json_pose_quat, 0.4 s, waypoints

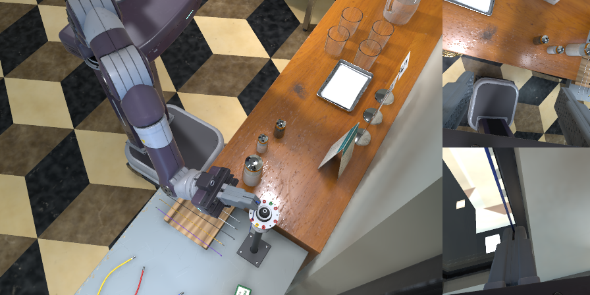R 623 -379 480, 85 5 53, -6 100 0, 1. L 379 240 443, 31 -26 -91, 3 -96 28, 94. Base. Camera 711 -598 1170, -26 37 -89, 84 54 -2
{"right": {"position": [0.623, -0.379, 0.480], "rotation": [0.875, -0.013, 0.484, 0.028], "gripper": 0.001}, "left": {"position": [0.379, 0.240, 0.443], "rotation": [0.139, 0.978, 0.038, 0.153], "gripper": 0.094}, "base": [0.000, 0.000, 0.000]}

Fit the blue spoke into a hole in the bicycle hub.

{"right": {"position": [0.623, -0.379, 0.415], "rotation": [0.874, -0.013, 0.484, 0.027], "gripper": 0.000}, "left": {"position": [0.378, 0.240, 0.443]}}
